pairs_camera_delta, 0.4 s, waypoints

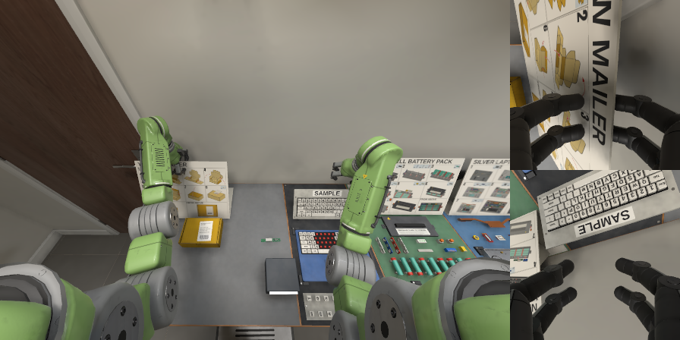R 360 23 681, 16 25 96, -94 -25 22, 46, tips 18 -31 147, 18 31 147, -18 31 146, -18 -30 147. L -336 -13 785, 1 49 87, 3 -87 49, 24, tips 18 22 131, 18 -19 131, -18 -18 131, -18 19 131. Base. Camera 816, 0 -66 -75

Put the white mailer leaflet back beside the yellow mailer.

R: grip=+1 thumb thumb_x=+0 thumb_y=+0 thumb_z=+0 index index_x=+0 index_y=+0 index_z=+0 ring ring_x=+0 ring_y=-1 ring_z=+0 | L: position x=+0 y=+0 z=+0 grip=-13 thumb thumb_x=+0 thumb_y=-6 thumb_z=+0 index index_x=+0 index_y=+8 index_z=+0 middle middle_x=+0 middle_y=+8 middle_z=+0 ring ring_x=+0 ring_y=-8 ring_z=+0 | base forward=+0 left=+0 turn_left=+0.0
